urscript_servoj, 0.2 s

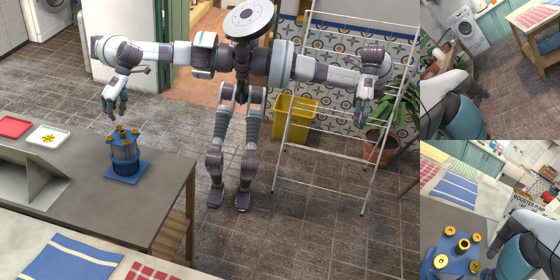R joints 141 79 -80 120 71 -96 65, 649 -452 257, 0 1 -100, 87 -49 0, 9, tips 22 37 153, 23 79 155, 8 54 93. L joints -7 69 88 132 92 -98 21, 416 527 258, 0 0 -100, -100 0 0, 119, tips 21 14 152, 30 -130 154, 6 -130 154. Torso joints 292. Base. Camera 1956 128 1253, -77 -11 -63, -17 98 4
servoj([2.4551, 1.3795, -1.3899, 2.0892, 1.2312, -1.6769, 1.1294]) # right
rq_move(235) # right
set_thumb([0.022, 0.037, 0.153]) # right
set_index([0.023, 0.079, 0.155]) # right
set_middle([0.008, 0.054, 0.093]) # right
servoj([-0.1151, 1.1996, 1.5314, 2.3015, 1.6116, -1.7170, 0.3642]) # left
rq_move(0) # left
set_thumb([0.021, 0.014, 0.152]) # left
set_index([0.030, -0.130, 0.154]) # left
set_middle([0.006, -0.130, 0.154]) # left
set_torso([0.292])
set_base([0.000, 0.000, 0.0000])

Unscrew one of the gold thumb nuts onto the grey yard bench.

servoj([2.4336, 1.3909, -1.3963, 2.1031, 1.2059, -1.6637, 1.1472]) # right
rq_move(234) # right
set_index([0.023, 0.080, 0.155]) # right
set_base([0.000, 0.000, -0.0003])
